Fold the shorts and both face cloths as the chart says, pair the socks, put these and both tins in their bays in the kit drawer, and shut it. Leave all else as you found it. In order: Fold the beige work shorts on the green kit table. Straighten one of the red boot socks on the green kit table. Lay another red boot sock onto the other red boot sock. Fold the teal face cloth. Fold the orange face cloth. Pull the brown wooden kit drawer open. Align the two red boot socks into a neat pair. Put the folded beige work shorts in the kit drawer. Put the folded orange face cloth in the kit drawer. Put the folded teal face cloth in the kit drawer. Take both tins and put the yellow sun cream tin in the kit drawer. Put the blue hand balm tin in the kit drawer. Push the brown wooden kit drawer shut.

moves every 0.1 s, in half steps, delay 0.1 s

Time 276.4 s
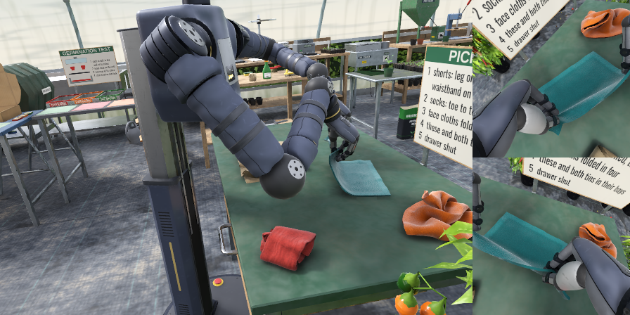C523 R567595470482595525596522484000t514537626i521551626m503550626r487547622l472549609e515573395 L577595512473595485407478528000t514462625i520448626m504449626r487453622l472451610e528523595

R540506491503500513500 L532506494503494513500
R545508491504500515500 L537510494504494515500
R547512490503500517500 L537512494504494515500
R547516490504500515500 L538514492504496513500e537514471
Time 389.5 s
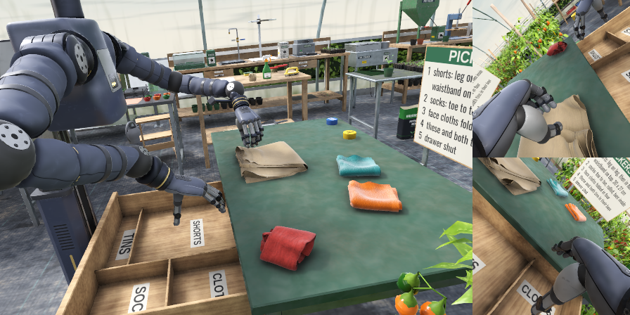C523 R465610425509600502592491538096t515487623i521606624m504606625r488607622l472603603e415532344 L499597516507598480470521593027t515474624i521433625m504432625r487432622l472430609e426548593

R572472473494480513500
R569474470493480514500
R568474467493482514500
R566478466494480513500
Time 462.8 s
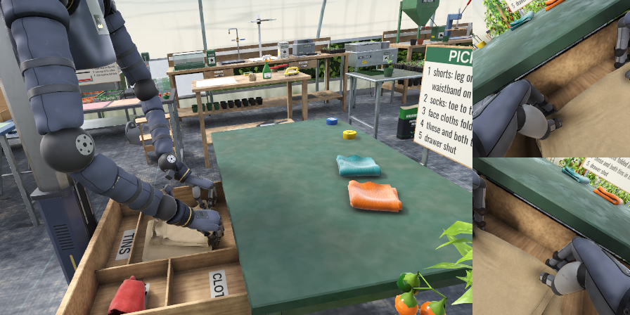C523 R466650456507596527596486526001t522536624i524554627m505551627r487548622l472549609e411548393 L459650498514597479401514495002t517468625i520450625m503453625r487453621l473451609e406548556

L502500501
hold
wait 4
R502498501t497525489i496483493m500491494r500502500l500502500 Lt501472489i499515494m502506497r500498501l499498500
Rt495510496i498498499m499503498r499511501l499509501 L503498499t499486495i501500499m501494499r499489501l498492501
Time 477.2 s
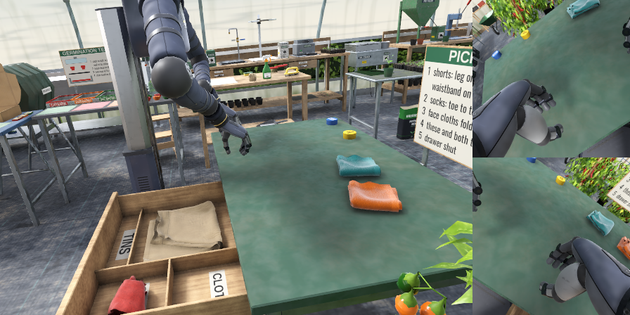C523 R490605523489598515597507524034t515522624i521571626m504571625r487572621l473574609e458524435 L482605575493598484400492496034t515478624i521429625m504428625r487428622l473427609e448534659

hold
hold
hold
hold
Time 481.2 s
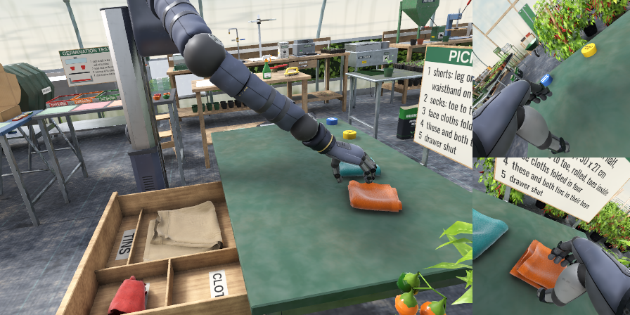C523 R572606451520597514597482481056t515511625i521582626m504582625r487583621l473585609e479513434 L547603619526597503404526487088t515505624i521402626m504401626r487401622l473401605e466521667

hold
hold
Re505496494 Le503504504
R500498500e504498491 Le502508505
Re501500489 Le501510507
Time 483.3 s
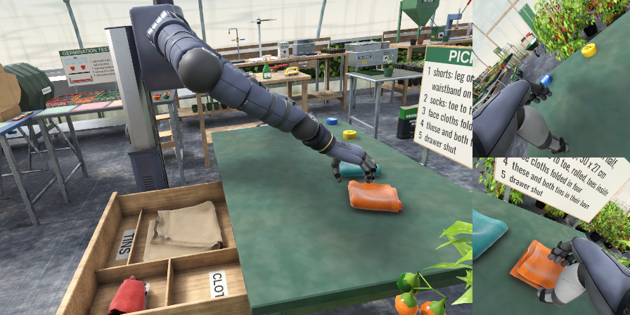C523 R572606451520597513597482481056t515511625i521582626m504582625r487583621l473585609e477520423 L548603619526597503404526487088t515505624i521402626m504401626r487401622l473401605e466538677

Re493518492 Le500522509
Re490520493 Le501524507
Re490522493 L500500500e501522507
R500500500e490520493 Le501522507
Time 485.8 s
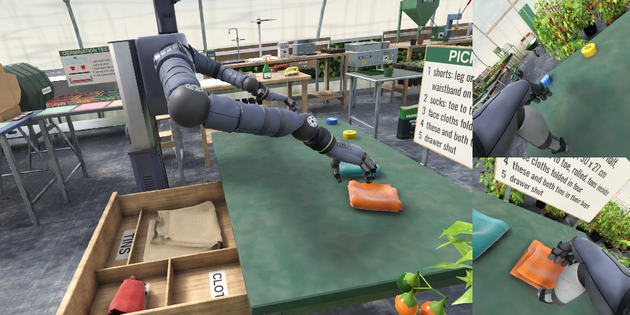C523 R572606451520597514597482481056t515511625i521582626m504582625r487583621l473585609e468538419 L548603619526597503404526487088t515505624i521402626m504401626r487401622l473401605e466550681

Re487538507
R500500500e487542509
Re485548513
Re486552515
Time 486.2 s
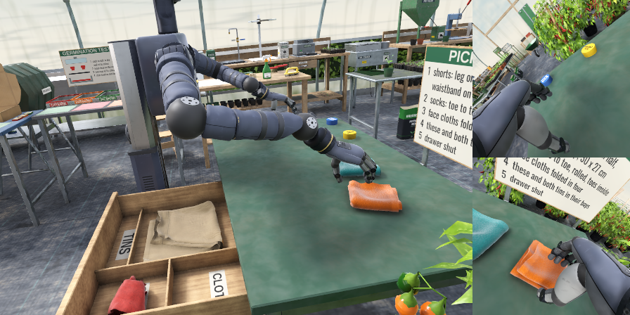C523 R572606452520597514597482481056t515511625i521582626m504582625r487583621l473585609e466546421 L548603619526597503404526487088t515505624i521402626m504401626r487401622l473401605e466549681

Re485562521
Re486570529
Re487572534
Re491572540
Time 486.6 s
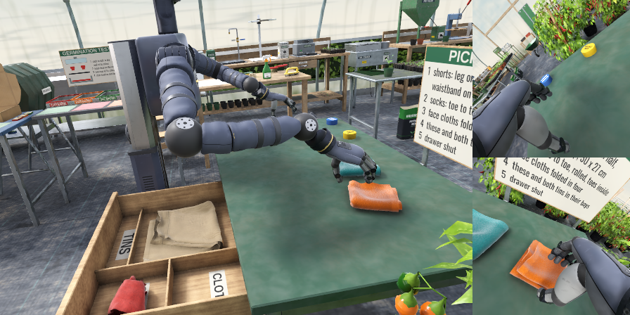C523 R573606451520597514597482481056t515511625i521582626m504582625r487583621l473585609e462559425 L548603619526597503404526487088t515505624i521402626m504401626r487401622l473401605e466550681

Re494572548
Re499562547
hold
R500500500
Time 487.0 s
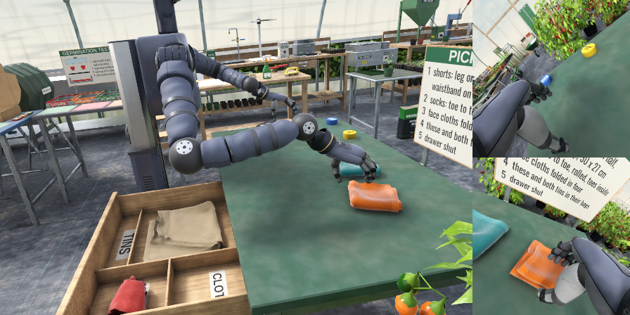C523 R572606451520597514597482481056t515511625i521582626m504582625r487583621l473585609e461574435 L548603619526597503404526487088t515505624i521402626m504401626r487401622l473401605e466549681

hold
hold
R504504502t500503500i500497500m500497500r500497500l500498500
R508510502501502503500t500505500i500499500m500499500l500497500
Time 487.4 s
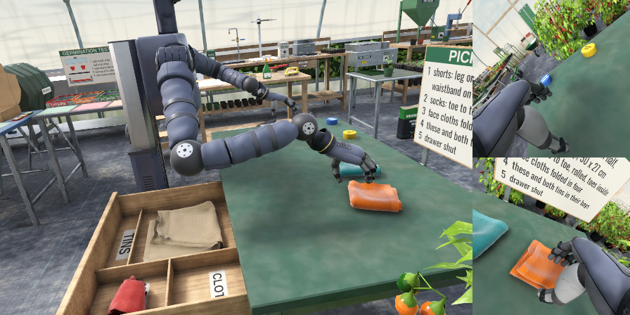C523 R573606451520597514597482481056t515511625i521582626m504582625r487583621l473585609e461575435 L548603619526597503404526487088t515505624i521402626m504401626r487401622l473401605e466550681

R514516503t501513498i500494499m500496499
R517520502501502503500t500504500i500498500m500498500
R515526501501504503500t500497500m500499500
R513528502501504503500i500502500
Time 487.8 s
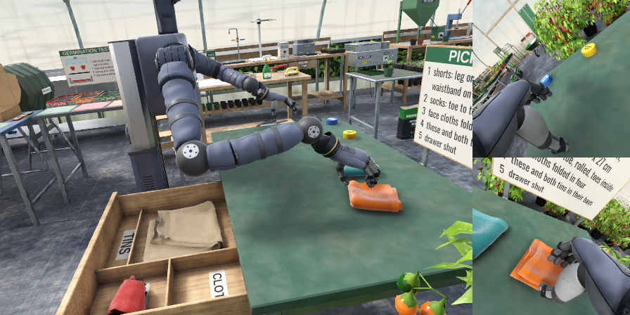C523 R576610452519597514597484479044t515519624i521578626m504579625r487580621l473582609e464576437 L548603619526597503404526487088t515505624i521402626m504401626r487401622l473401605e466550681

R508530502i500501500
R504528500499502502500
R502528501
R500526500
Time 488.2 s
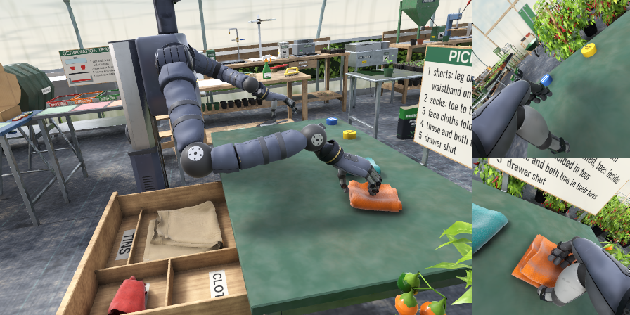C523 R577616452517598514596486477050t515514624i521580626m504579625r487580621l473582609e466578440 L548603619526597503404526487088t515505624i521402626m504401626r487401622l473401605e466550681

R498522499
R498516499
hold
R500510500m499500500
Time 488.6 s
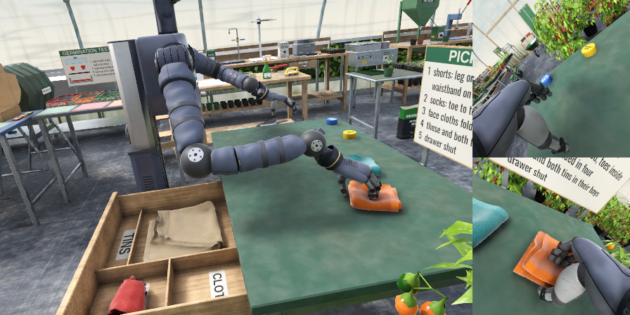C523 R577620452518597513596485478050t515514624i521580626m505579625r487580621l473582609e465580441 L547603619526597503404526487088t515505624i521402626m504401626r487401622l473401605e466550681

hold
hold
R500510500500500496500t500504500i500495500m500497501r500496501l500497500
R500510500498500490500t500505500m500496501r500495500l500496500
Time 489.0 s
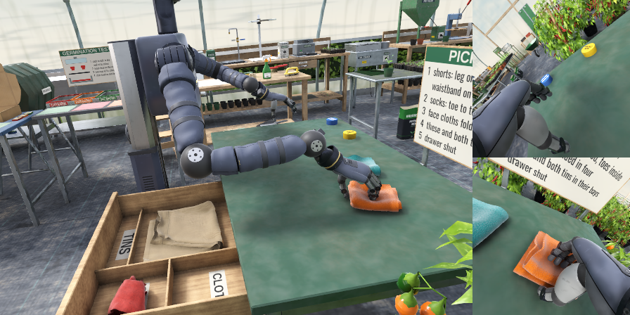C523 R577620452519597513596484478049t515514624i521579626m504579625r487579621l473582609e465580441 L547603619526597503404526487088t515505624i521402626m504401626r487401622l473401605e466550681

R503510499499500493500t500505500i500494500m500496501r500495500
R503510499500500496500t500504500i500494500m500495500r500495500l500496500
R504510500500500496500t500504500i500494500m500495500r500495500l500496500
R504510500500500496500t500504500i500493500m500495500r500495500l500496500
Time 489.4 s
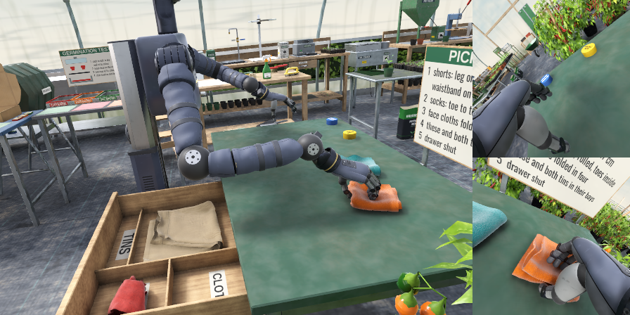C523 R578620452526596512595477478039t515519624i521573626m504573625r487574622l473576609e463582442 L547603619526597503404526487088t515505624i521402626m504401626r487401622l473401605e466550681

R503510499500500496500t500504500i500493499m500495500r500495500l500496500
R503510499498500495500t500504500i500493499m500495500r500495500l500496500
R503510499499500493500t499504500i500493499m500495500r500495500l500496500
R503512499497500492500t499504500i500495500m500495500r500495500l500495500
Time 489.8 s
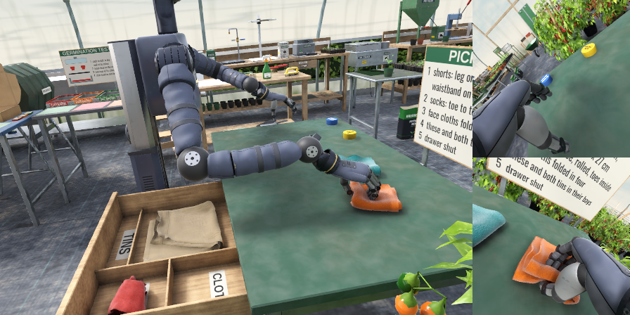C523 R580620452531595510594472478028t516523624i521566625m504568625r487569622l472571609e463583443 L547603619526597503404526487088t515505624i521402626m504401626r487401622l473401605e466550681

R503512499498500490500t499504500i500495500m500495500r500495500l500495500
R503512499497500487500t500504500i500495500m500495500r500495500l500495500
R503512499496500485500t500504500i500494500m500495500r500495500l500494500
R503512499496500485500t500504500i500494500m500495500r500495500l500494500
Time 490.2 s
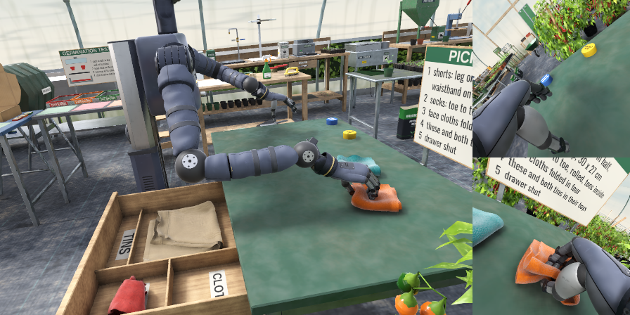C523 R581620451539591508590463479019t515528624i521562626m504563625r487563622l472565610e460585445 L547603619526597503404526487088t515505624i521402626m504401626r487401622l473401605e466550681

R503512499498502486500t499504500i500493499m500494500r500494500l500494500
R503512499497502487500t499500500i500491499m500494499r500494500l500494500
R503514499i500491499m500493499r500494499l500494500
Rm500493499r500493499l500494500
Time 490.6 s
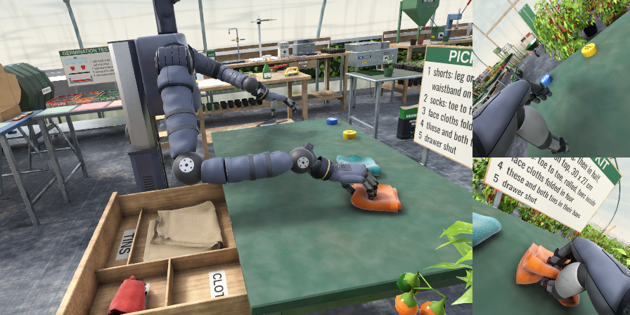C523 R582619451549587506586453480015t515528625i522557627m504559626r487558622l472557610e457588449 L547603619526597503404526487088t515505624i521402626m504401626r487401622l473401605e466550681

Ri499497498m500493499r501493499l501494500
Rm500492499r501494500l501494500
Rt500508499i499492498m500496498r501493499
Rt501519495i499485496m500494496r500494499
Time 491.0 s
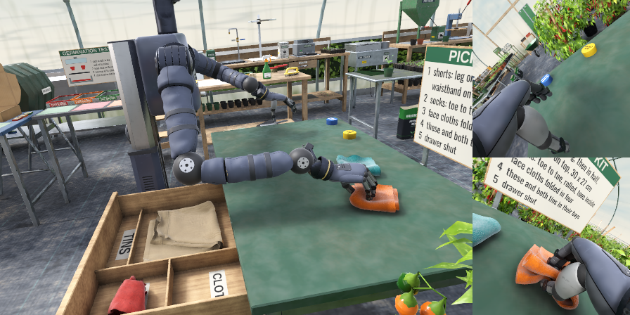C523 R582619451549587506586453480014t515527625i521557626m504555627r487553623l472550610e458588449 L547603619526597503404526487088t515505624i521402626m504401626r487401622l473401605e466550681

Rt502529490i499480492m501491494
Rt503532488i498479491m501489495r501494497
Rr501494497
Ri493483493
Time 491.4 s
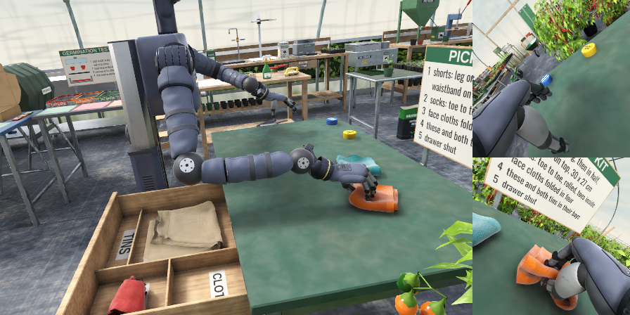C523 R582619451550587506586452480009t516529624i525552626m504554626r487550622l473548610e458589449 L547603619526597503404526487088t515505624i521402626m504401626r487401622l473401605e466550681

Rt502532488i495481491m500490495r501495498
Rm500489495
Rt503533488i495480491
Rm502488495
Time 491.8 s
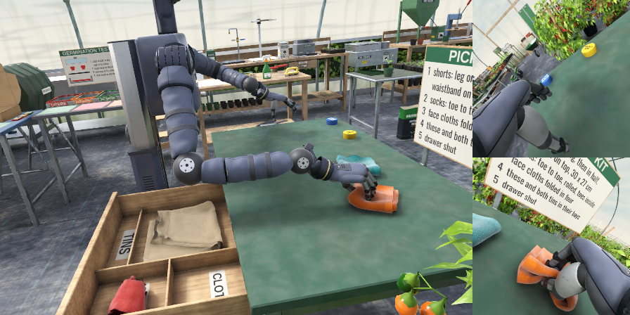C523 R582619451550587506585452480009t515529625i523552626m503554626r487549622l473548610e458589449 L547603619526597503404526487088t515505624i521402626m504401626r487401622l473401605e466550681

hold
Rt503534487
Rm501488494
R498514499
R498508499
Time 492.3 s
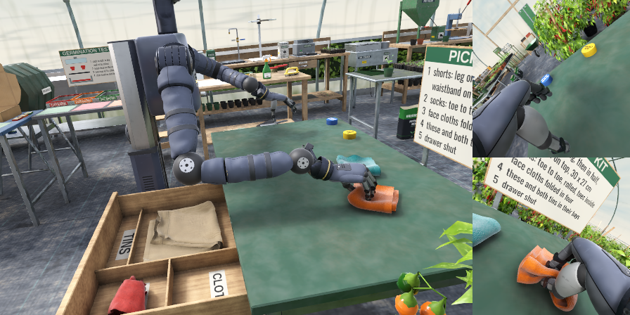C523 R582619451550587506585452480008t515529625i522552626m504553627r487549622l473548610e457589449 L547603619526597503404526487088t515505624i521402626m504401626r487401622l473401605e466550681

R499502497
R498494499
R498486499 L500500500
R496478498501500498500r501496498
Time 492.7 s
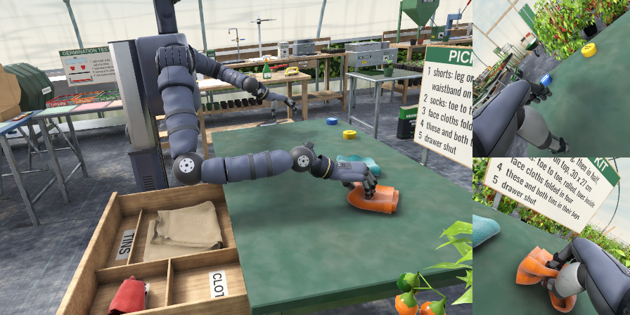C523 R582618451549587506586453480008t515529625i522551626m505553626r487548622l473548610e457588449 L548603619526597503404526487088t515505624i521402626m504401626r487401622l473401605e466550681

R495472497499502497500t502527491i497484493m500490495r501497499
R494472499499504497500t501519495i498488496m500492497r500499499
R494474499
R494478499499502497500
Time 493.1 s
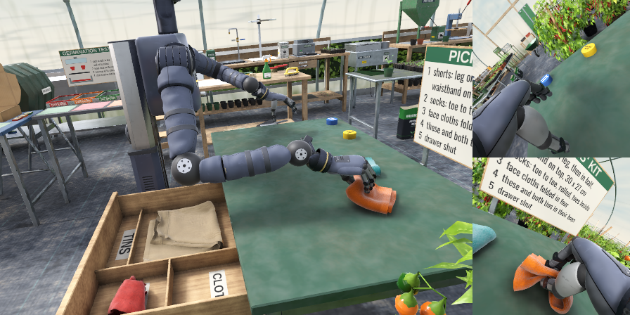C523 R581612451550586505585452478009t516528625i524551626m504553627r487548621l473548610e456588449 L548603619526597503404526487088t515505624i521402626m504401626r487401622l473401605e466550681

R494480499499502497500
R496486500499502497500
R498492499
R500498500
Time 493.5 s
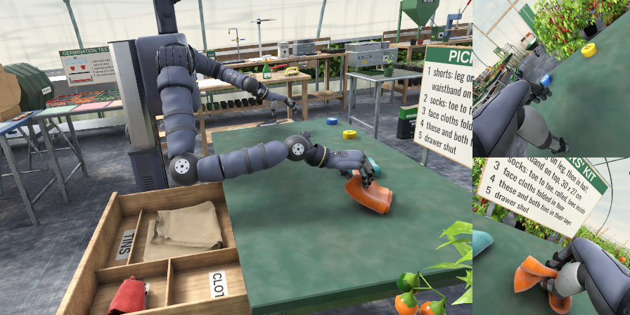C523 R580608450552586504584450477009t515528626i523552626m504553627r487548621l473548610e455589449 L548603619526597503404526487088t515505624i521402626m504401626r487401622l473401605e466550681

hold
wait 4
R491490496500502500500
R482480491500506500500
R471470486500510500500
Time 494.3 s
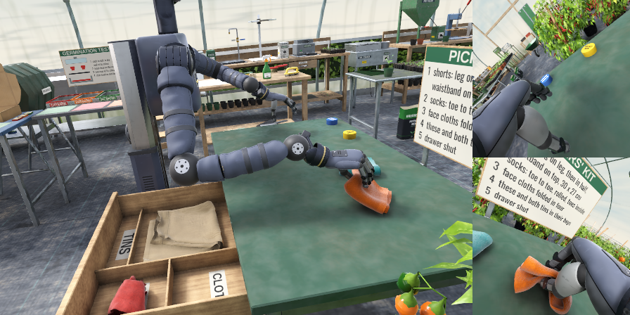C523 R579607450552586503584450477009t515528626i523552626m504553627r487548621l473548610e454589449 L548603619526597503404526487088t515505624i521402626m504401626r487401622l473401605e466550681

R461466480500512500500
R454466475500512500500
R451474473500514500500
R449486472500518500500
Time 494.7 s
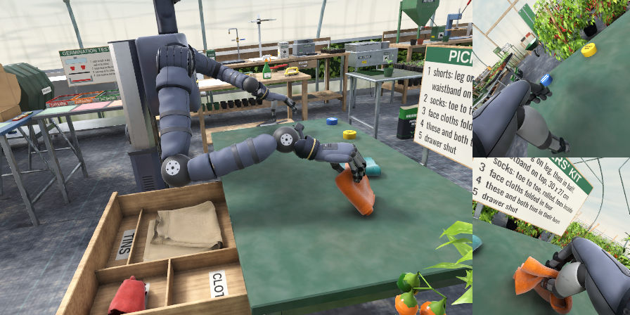C523 R571601446552586499581450470009t515528625i523551626m504553627r487548621l473548610e448589449 L548603619526597503404526487088t515505624i521402626m504401626r487401622l473401605e466550681

R447496471500520500500t502522494i497488495m500491496
R445498470500520500500t503525492i497486494
R445500468500520500500t503523494i498487495
R444500465498520499500t503520495i498489496
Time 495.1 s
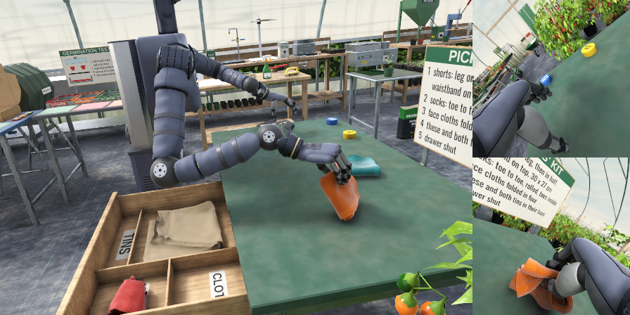C523 R559599439551586492576451458009t513528625i522551626m503553628r487548621l473548610e439592455 L548603619526597503404526487088t515505624i521402626m504401626r487401622l473401605e466550681

R444500465498520499500
R443498467500520500500
R441498466500520500500t504523494i498489496
R441500466500520500500t505521494
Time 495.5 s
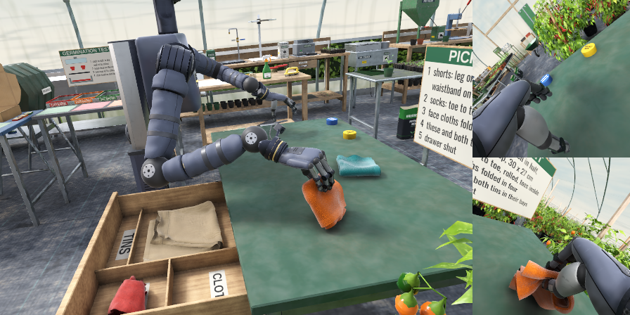C523 R547598431550585484569450448009t512528626i521550626m503553628r487549621l473548610e430594461 L548603619526597503404526487088t515505624i521402626m504401626r487401622l473401605e466550681

R440500468500520500500t505523494
R439500470500520500500t506526492i500488495m502490495
R439500470500520500500t506528491i500486494m502489495r501497499e465498529
R440500472500520500500t507531489i499485493m502488494e466496528
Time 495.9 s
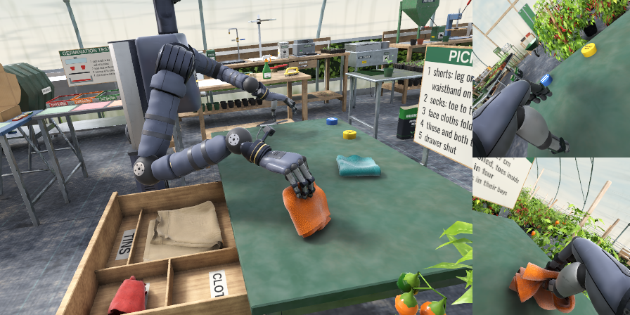C523 R533598423547585477560450438008t511528625i521550625m503553628r487549622l473548610e421595468 L548603619526597503404526487088t515505624i521402626m504401626r487401622l473401605e466550681

R438500476499520502500t506529490i495487494m501489494e462490521
R437502478499520502500t505521495i496492497m500491496r501498499e453480505
R437500479500520500500e446470495
R435500478500518500500e443464494
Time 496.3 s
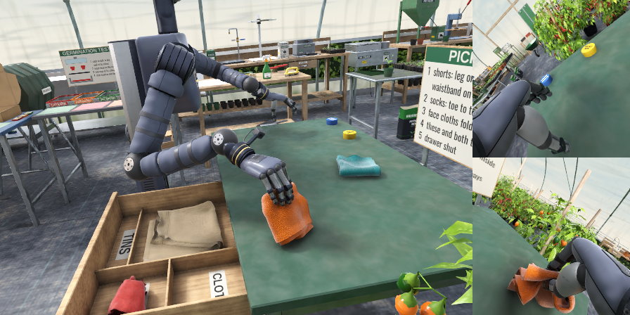C523 R519598417542585470551450430008t510528625i518549625m503553628r487549622l473548610e412592472 L548603619526597503404526487088t515505624i521402626m504401626r487401622l473401605e466549681

R432502479500518500500t506522494i499490496e442460495
R431502481500518500500m502491496e447464507
R431502481500520500500e458476526
R431504481500520500500t506525493i498490496m501490495e467486539
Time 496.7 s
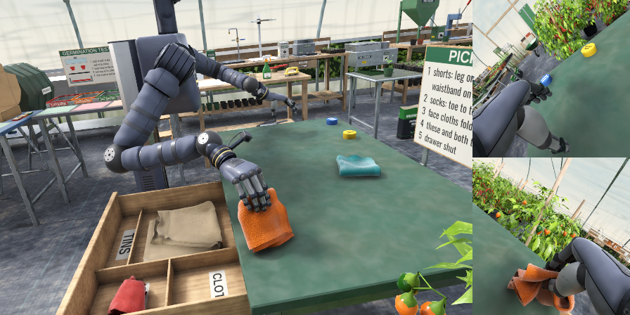C523 R504599413538585465540450423008t510528626i521549625m503552628r488549622l473548610e399584472 L547603619526597503404526487088t515505624i521402626m504401626r487401622l473401605e466550681

R432506484500518500500t506528491i498488495m500489494e470490546
R433506487500518500500t507531490i498487494m501488494e475492546
R437506488500520500500t508533488i499486493r500497498e482494545
R443508489499520502500t509536486i497485493m502487493
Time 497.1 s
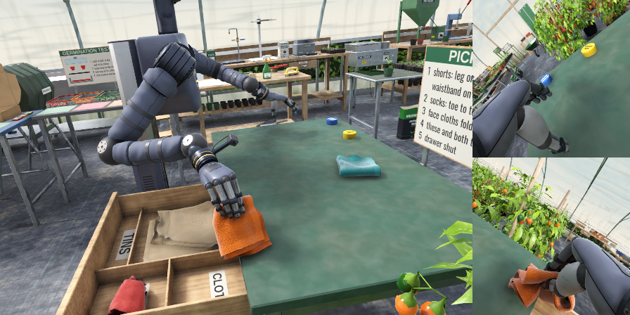C523 R489600409533585460529450418007t509528626i522548625m503552628r488549622l473548610e392581481 L548603619526597503404526487088t515505624i521402626m504401626r487401622l473401605e466550681

R446510491499518502500t507529491i495491496m500489494e484490532
R452516494500514500500t506521494i496493497m499490495r501499500e475478519
R455524495500510500500e474474512
R459538497500508500500t507523493i499492496e475474510
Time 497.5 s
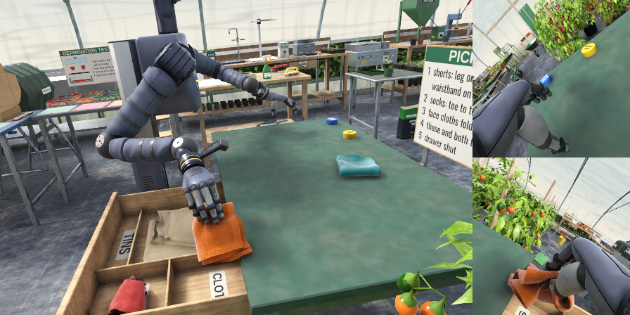C523 R477602407527585456518450415006t509528626i521547625m505553628r487549621l473548610e388578488 L548603619526597503404526487088t515505624i521402626m504401626r487401622l473401605e466549681

R463552497500508500500t508527492i499490496m500489495r500498499e479476505
R468560497500506500500t508529491i499489495m500488494e486482502
R474560498502504501500t508532489i498487494r500497498e490488497
R480550499502504501500t509534487i497486493m501487493e495492493
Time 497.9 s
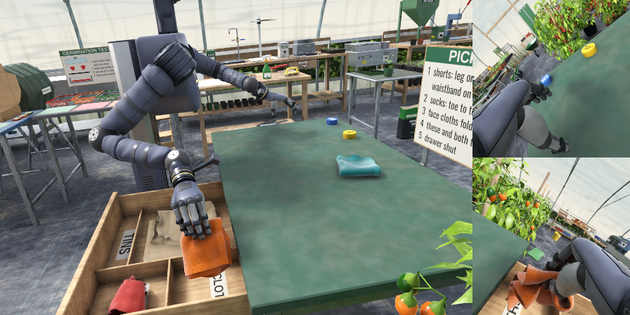C523 R468613406525585454513450415006t509528625i523547625m503552628r488549622l473548610e384573490 L548603619526597503404526487088t515505624i521402626m504401626r487401622l473401605e466549681

R487534500t508533489i496488495m502488494e495492488
R493518501500502500500t510534488i500486494e497494492
Rt510537486i498485493m503487493
Rt508530490i496489495m502488494r501498499
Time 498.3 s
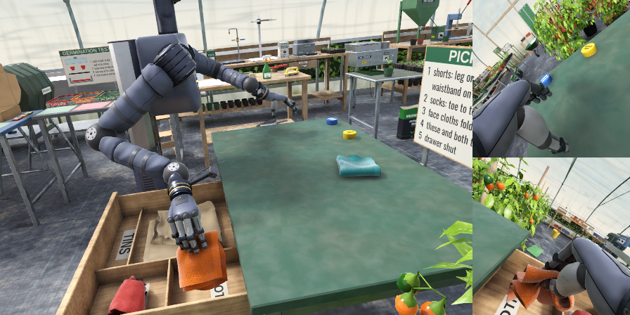C523 R465621406524586454512450414006t509529625i523547625m503552628r487548621l473548610e383571488 L547603619526597503404526487088t515505624i521402626m504401626r487401622l473401605e466549681

Rt508526492i499491496m503490495
Rt509529491i499489495m503489494
Rt507522494i499493497m500491495r500499500
hold
